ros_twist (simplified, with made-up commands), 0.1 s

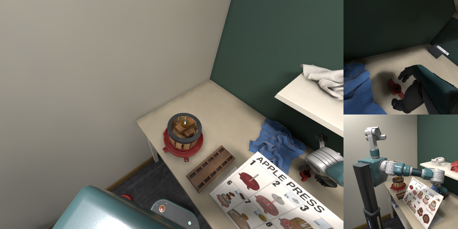R 505 -493 54, 20 1 -98, 1 -100 -1, 52, tips 15 13 124, 24 81 125, 6 81 125, -10 40 66, -22 39 60. Base. Camera 122 22 692, 56 24 -80, 39 -92 0

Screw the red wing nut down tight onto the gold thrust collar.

twist: {linear: {x: 0.003, y: -0.013, z: -0.002}, angular: {x: 0.01, y: -0.02, z: -0.04}}
gripper: {position: 0.052}
thumb: {thumb_x: 0.000, thumb_y: 0.000, thumb_z: 0.000}
index: {index_x: 0.000, index_y: 0.000, index_z: 0.000}
middle: {middle_x: 0.000, middle_y: 0.000, middle_z: 0.000}
ring: {ring_x: 0.000, ring_y: 0.000, ring_z: 0.000}
little: {little_x: 0.000, little_y: 0.000, little_z: 0.000}
cmd_vel: {linear: {x: 0.000, y: 0.000}, angular: {z: 0.00}}
